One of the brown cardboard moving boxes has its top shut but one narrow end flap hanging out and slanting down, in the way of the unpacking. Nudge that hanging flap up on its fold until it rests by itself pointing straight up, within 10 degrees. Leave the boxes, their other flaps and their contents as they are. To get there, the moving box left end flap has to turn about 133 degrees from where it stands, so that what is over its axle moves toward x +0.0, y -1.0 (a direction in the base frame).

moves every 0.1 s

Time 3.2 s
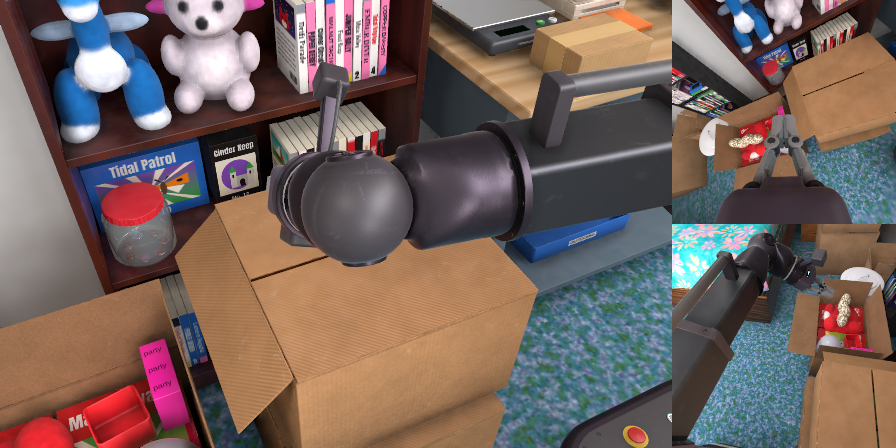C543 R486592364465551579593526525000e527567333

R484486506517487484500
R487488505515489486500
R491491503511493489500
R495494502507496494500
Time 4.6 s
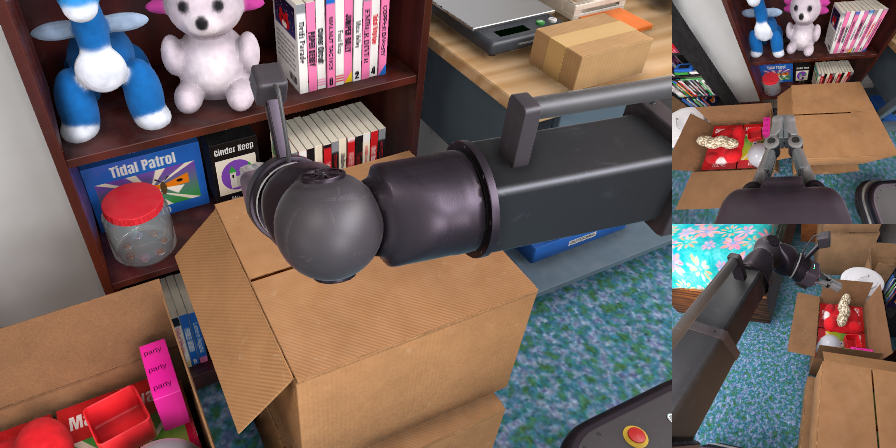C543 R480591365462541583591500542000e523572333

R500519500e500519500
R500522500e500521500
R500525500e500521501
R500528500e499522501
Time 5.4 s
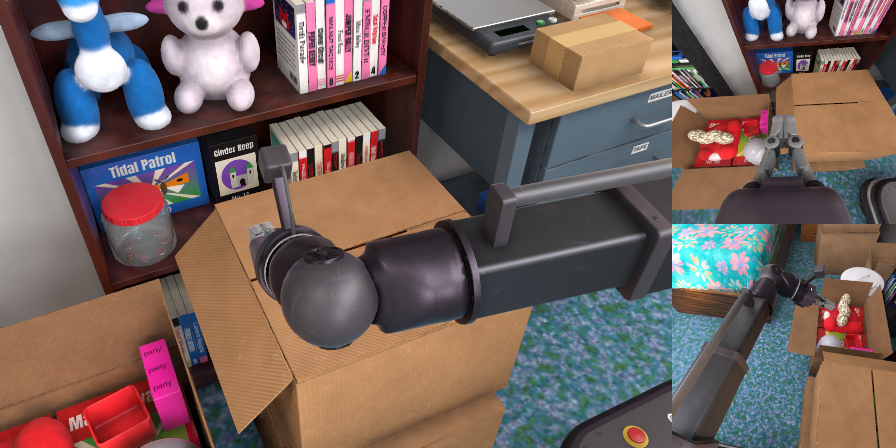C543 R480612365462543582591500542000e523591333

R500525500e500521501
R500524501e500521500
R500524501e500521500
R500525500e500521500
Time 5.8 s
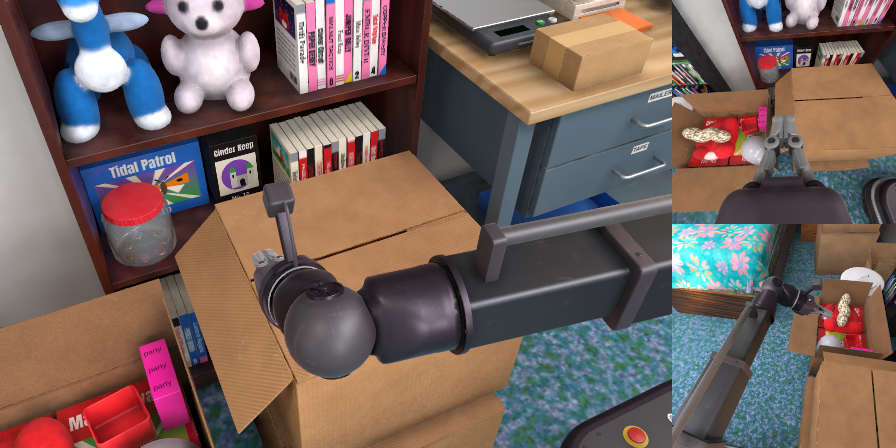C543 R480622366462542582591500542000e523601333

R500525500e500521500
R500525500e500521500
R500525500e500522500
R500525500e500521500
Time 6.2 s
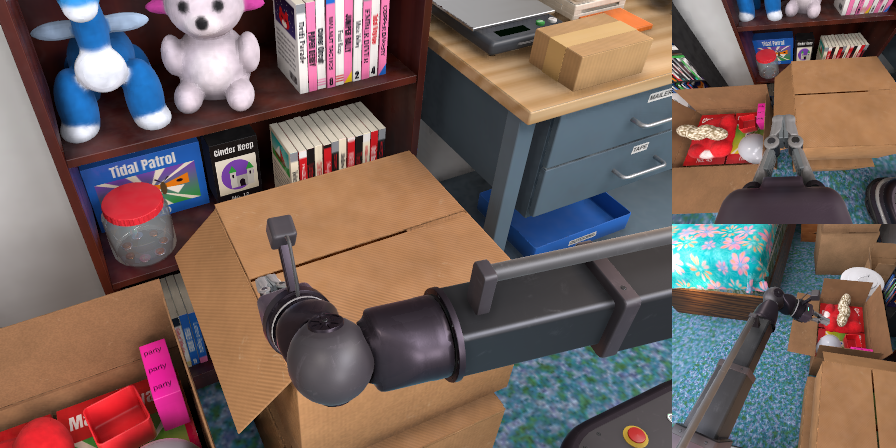C543 R480631366462543582591500542000e523611333

R500524500e500521500
R500524500e500521500
R500525500e500521500
R500525500e500521500
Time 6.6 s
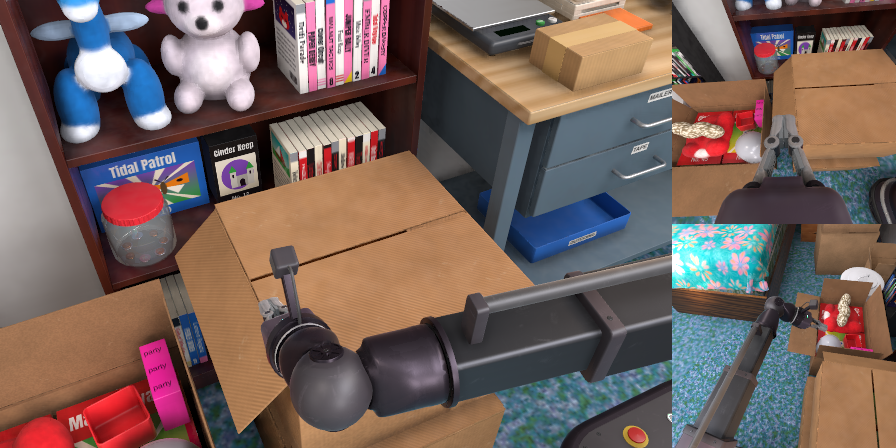C543 R480642365462543582591500542000e523621333

R500525500e500521501
R500525500e500522500
R500525500e500521500
R500525501e500521500
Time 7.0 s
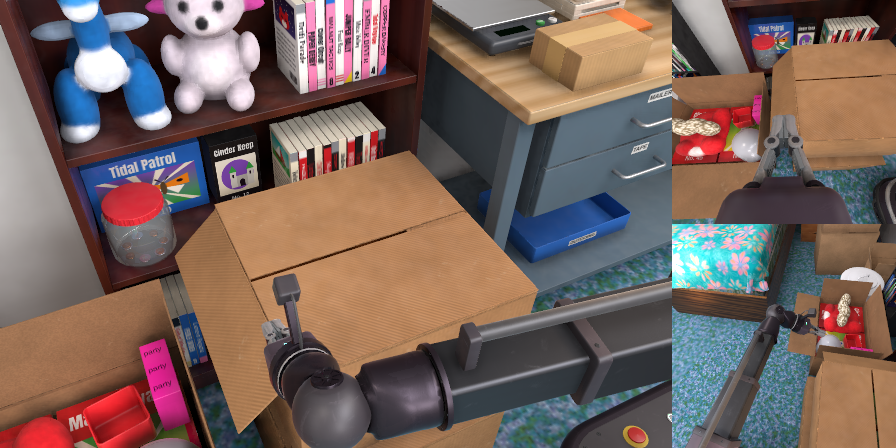C543 R480652365462543582591500542000e523631333

R500524501e500521500
R500525500e500522500
R500525500e500521500
R500525500e500521500
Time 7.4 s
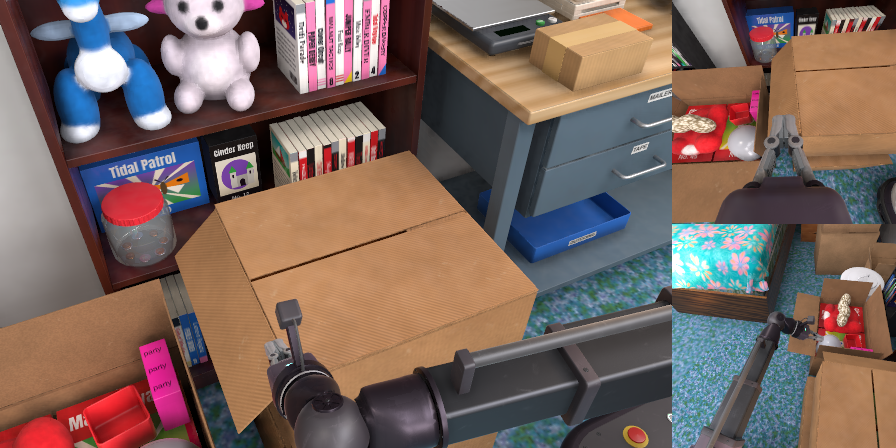C543 R480662366462543582591500542000e523641333

R500525500e500521500
R500525500e500521500
R500525500e500521500
R500525500e500521500
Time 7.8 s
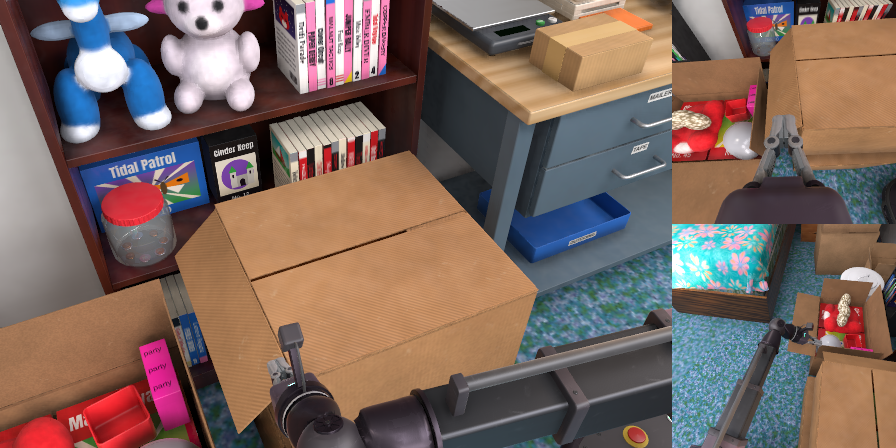C543 R480672366462543582591500542000e523651333

R500524500e500521500
R500523500e500521500
R500521500e500521499
R500517500e500520499
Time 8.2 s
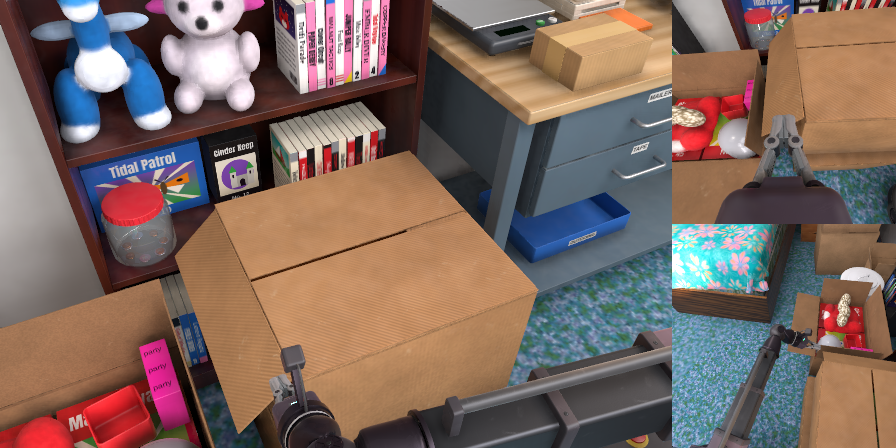C543 R480681366462542583591500542000e523661333

R500513500e500515500
R500509500e500510500
R500506500e500506500
hold
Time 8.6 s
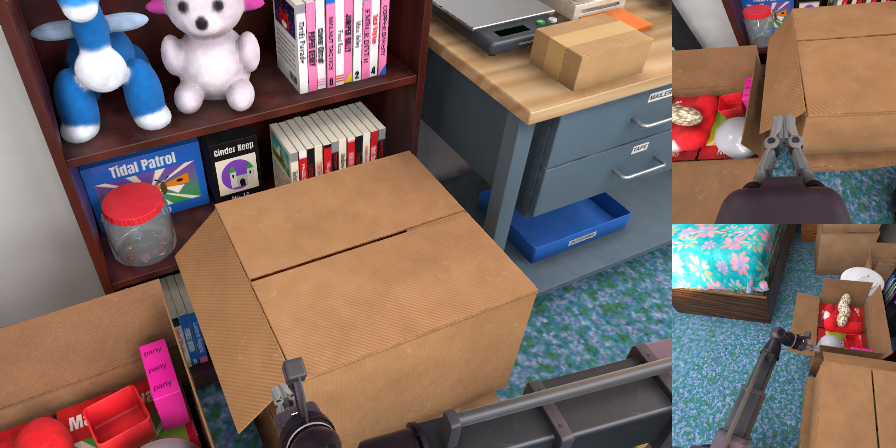C543 R480686365462541583591500542000e523666333

hold
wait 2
R500501501
R500506501e500506500
R500514500e500515500
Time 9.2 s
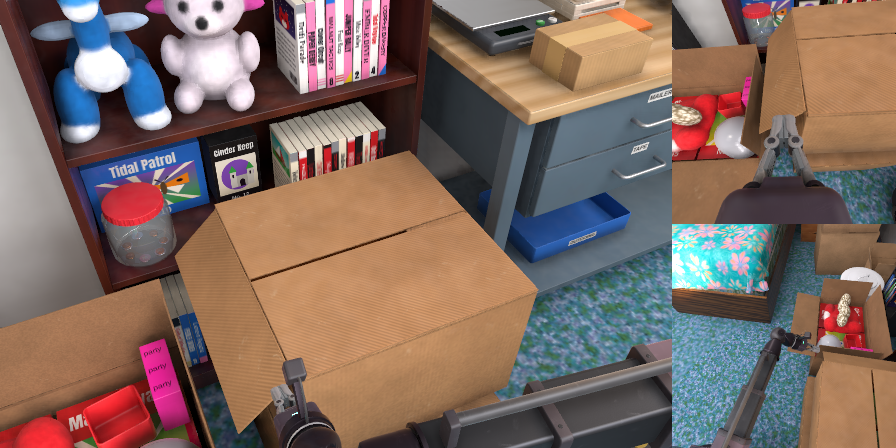C543 R480687366462541583591500542000e523667333

R500522500e500520500
R500526500e499522501
R500528500e499522501
R500526500e499521501
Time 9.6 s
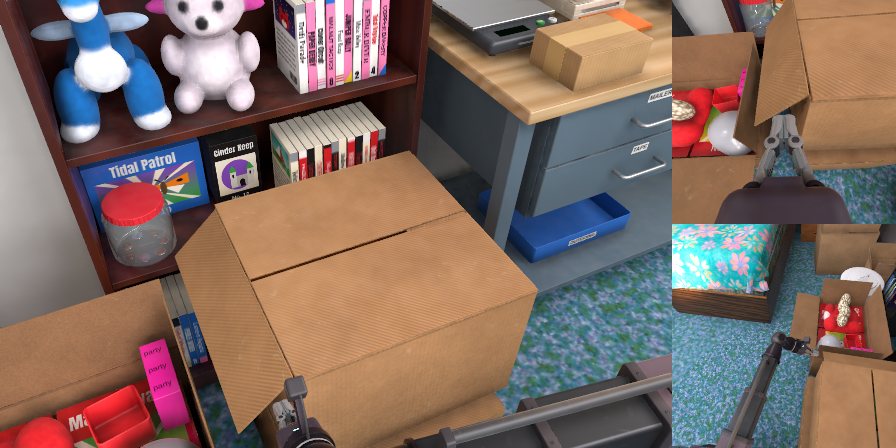C543 R480697366462542582591500542000e523677333

R500525500e499521500
R500525500e500521500
R500524500e500521500
R500521500e500521499
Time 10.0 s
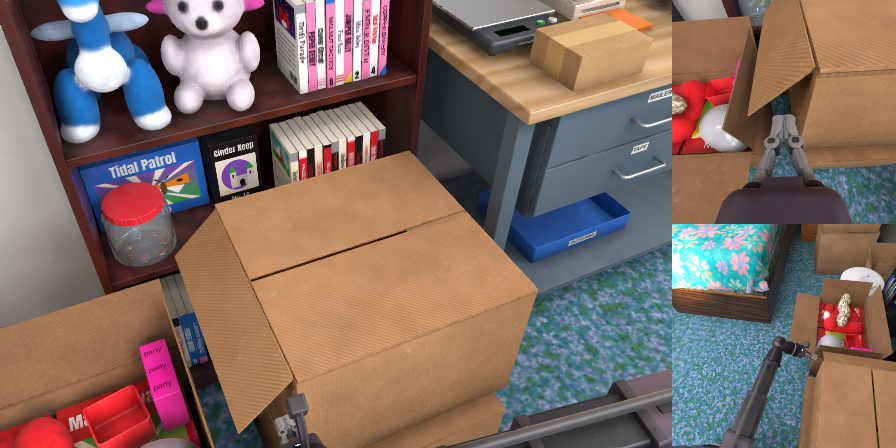C543 R480706366462543582591500542000e523687333

R500514500e500517499
hold
hold
R497503506497500499500
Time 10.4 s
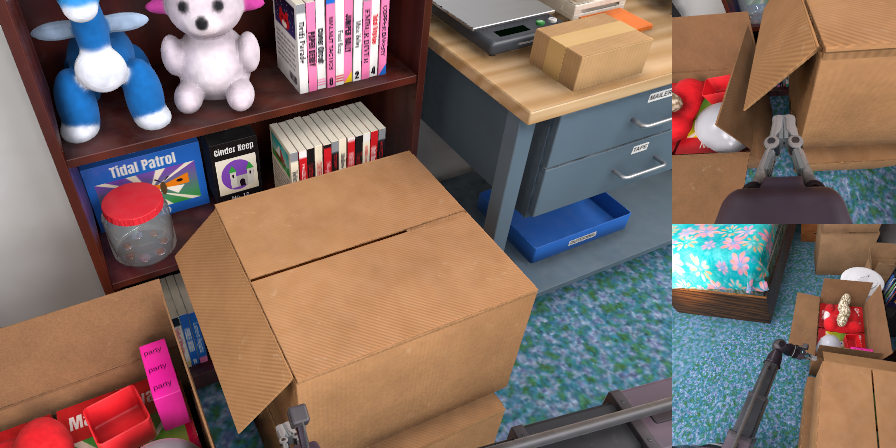C543 R480711366462541583591500542000e523691333

R493509513495500497500
R491513519493500496500
R489514520491500496500
R487511518493500497500
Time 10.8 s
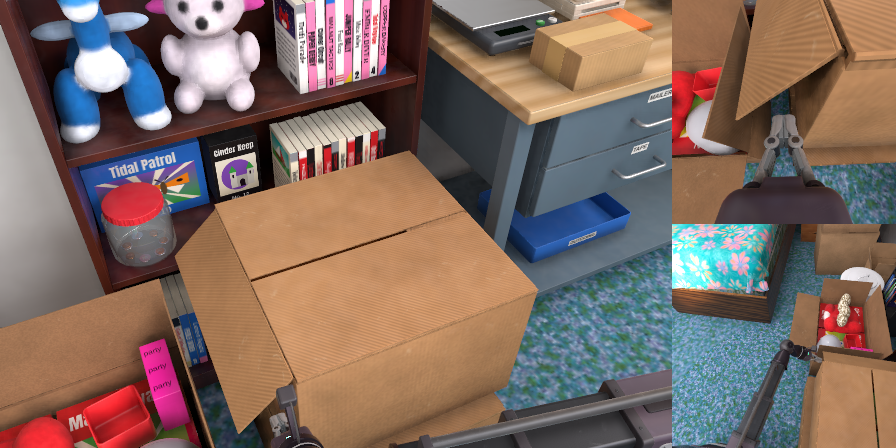C543 R476716373464551578591500542000e518691341

R484505513
R482497505502500501500
R480488499507500504500
R480480497512500506500
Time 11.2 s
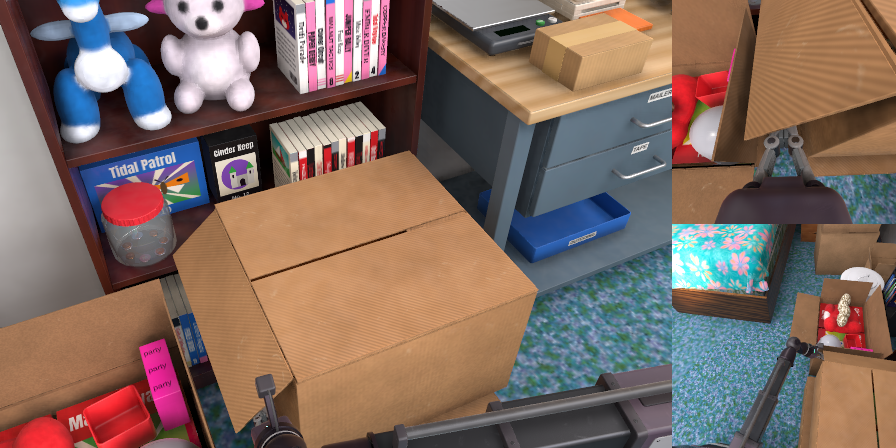C543 R468715376464549579591500542000e511691343

R480475497515500506500
R484471497517500507500
R488469497517500508500
R493468498518500508500
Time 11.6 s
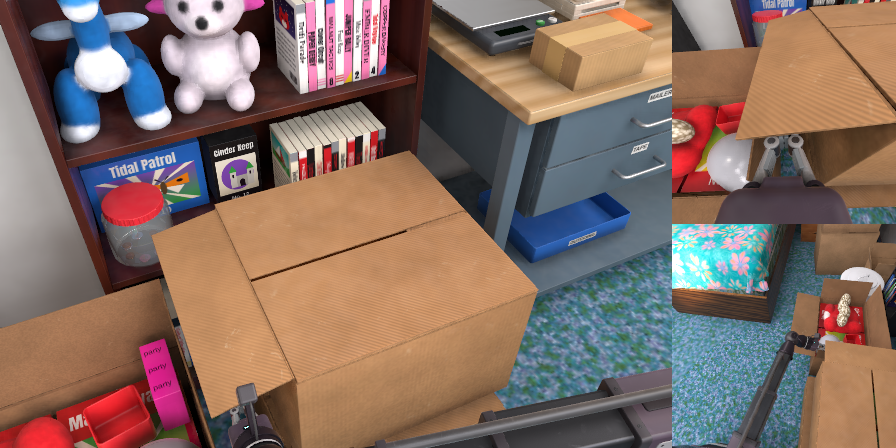C543 R461703374460525588591500542000e505691338

R497467499518500508500
R503467501518500508500
R507467503518500508500
R512467505518500508500
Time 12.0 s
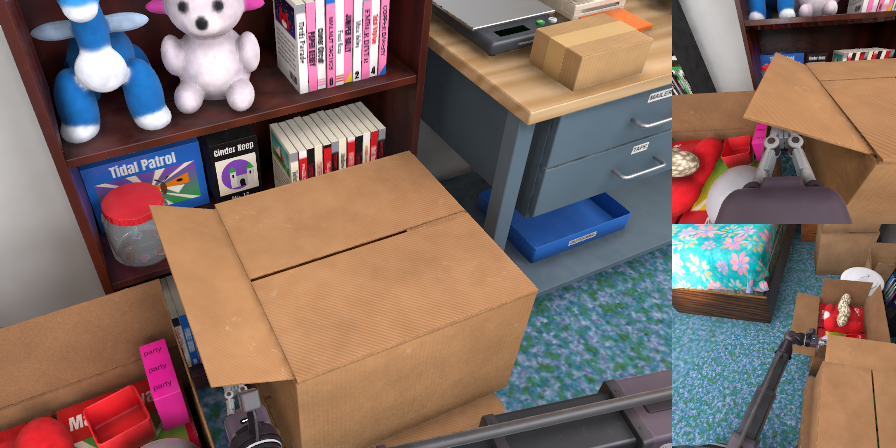C543 R462689375458496591591500542000e506691337

R516468507517500508500
R521471509516500507500
R525475510514500506500
R525482510510500505500
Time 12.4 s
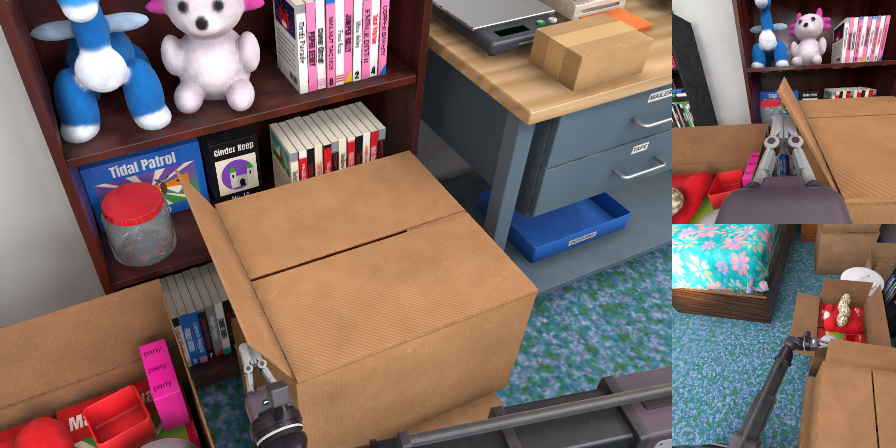C543 R470677378460471587591500542000e514691342

R521488509507500503500
R514492507505500502500
R509496504
hold
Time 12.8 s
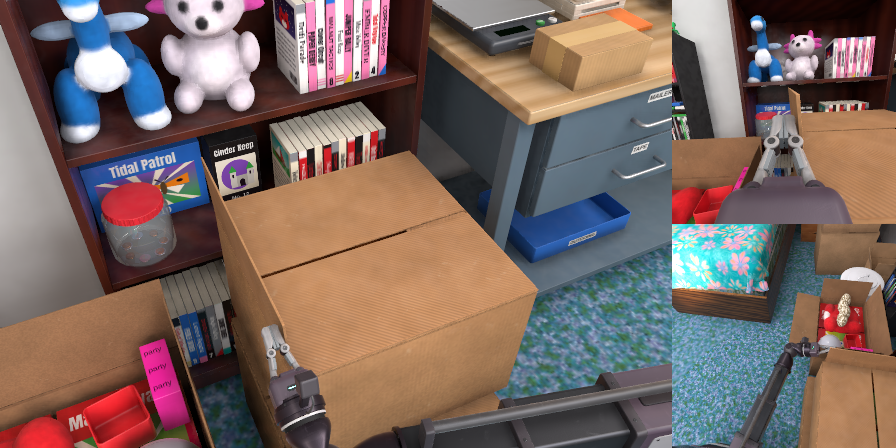C543 R477673381461464585591500542000e520691346

hold
R495501497
R490501493
R487502491499500499500
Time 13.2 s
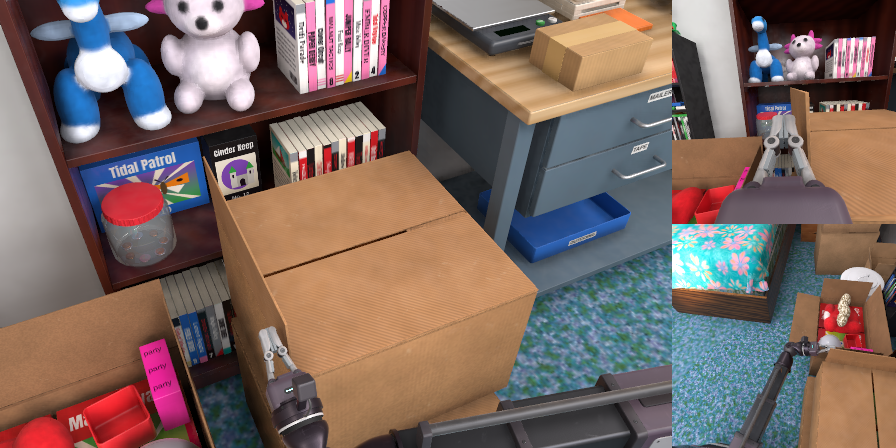C543 R475674380461464585591500542000e518691344

R489501492
R493501495499500500500
hold
hold
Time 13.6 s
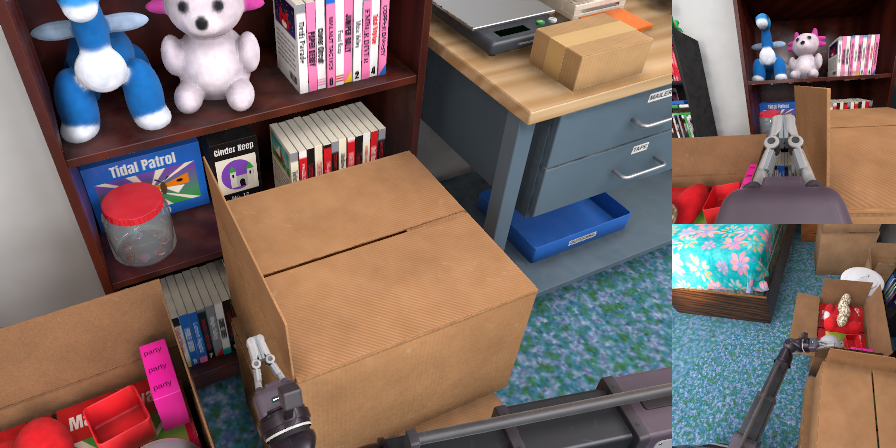C543 R472674377461465585591500542000e515691342

hold
R500499491500500500540
R499499480500500500540
R498500468500500500540
R498500462500500500540
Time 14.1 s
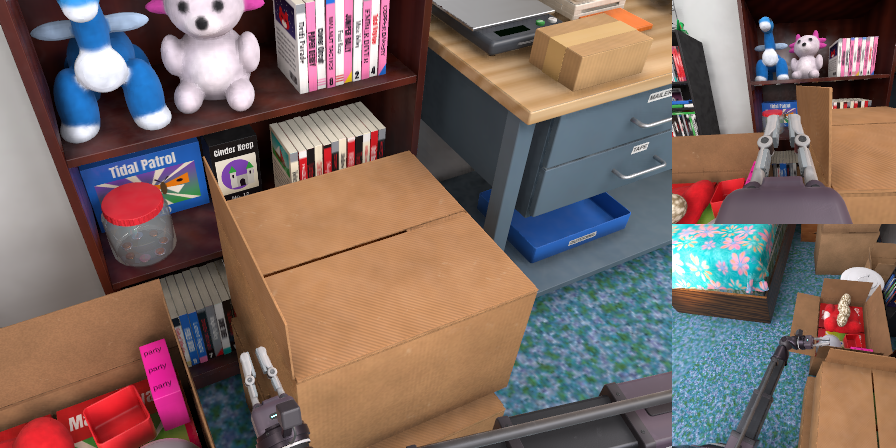C543 R471674369461465585591500542015e515691335

R499500466500500500540
R499500476500500500540
R499500487500500500528
hold
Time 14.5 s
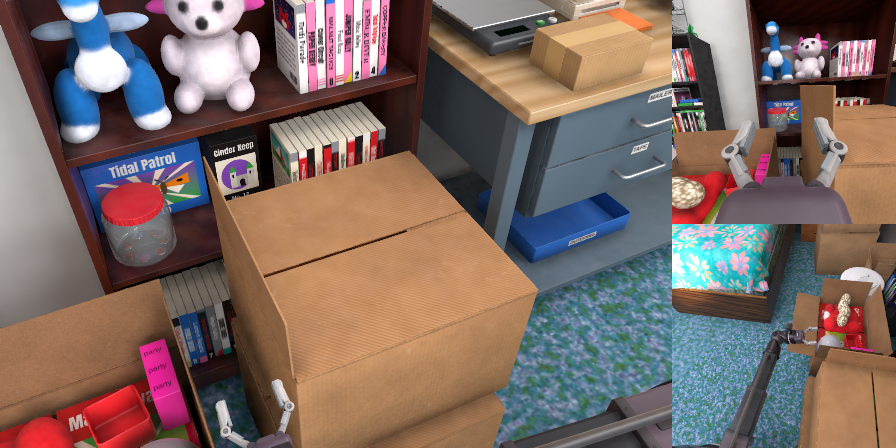C543 R471674358461465585591500542068e514691325

hold
hold
hold
hold
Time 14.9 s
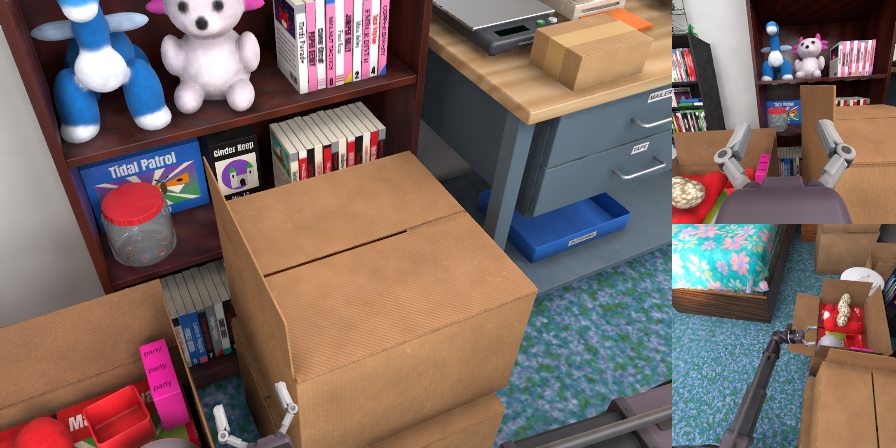C543 R471674358461465585591500542070e514691325

hold
hold
hold
hold
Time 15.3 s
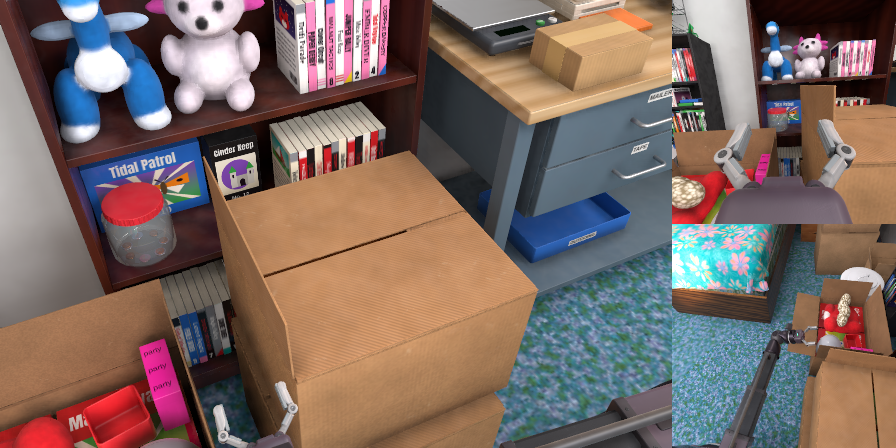C543 R471674358461465585591500542070e514691325

done
